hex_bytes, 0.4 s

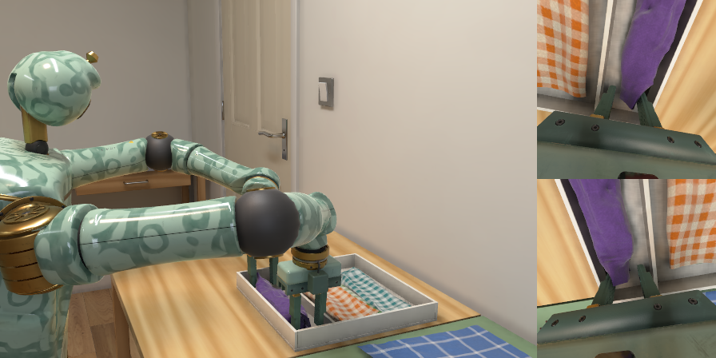R 69 490 989, -3 100 5, 92 1 40, 38. L -15 490 1195, 1 100 -5, -92 -1 -39, 38. Base. Camera 521, 0 21 98, 100 1 0

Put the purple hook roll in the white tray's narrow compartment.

7D0808762800800800A747C77F9762800800800A7E800800800
